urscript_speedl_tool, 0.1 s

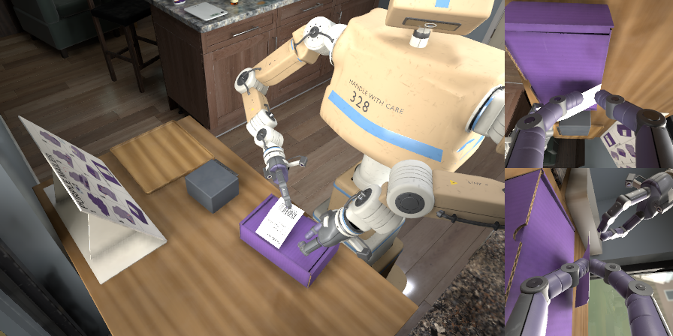R 97 709 574, 19 12 -97, -22 -96 -16, 0, tips 0 -7 145, 0 6 146. L 128 688 455, -40 87 30, -59 1 -80, 12, tips 0 15 146, 0 -14 146. Base. Camera 830, 0 71 71, 100 -1 0

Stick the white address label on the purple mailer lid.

speedl(in_tool([-0.001, -0.039, -0.005, 0.42, -0.05, 0.50]), a=5) # right
rq_move(255) # right
set_thumb([0.000, 0.000, 0.000]) # right
set_index([0.000, 0.000, 0.000]) # right
speedl(in_tool([-0.057, -0.035, 0.066, -0.02, 0.01, -0.08]), a=5) # left
rq_move(230) # left
set_thumb([0.000, 0.000, 0.000]) # left
set_index([0.000, 0.000, 0.000]) # left
set_base([0.000, 0.000, 0.00])
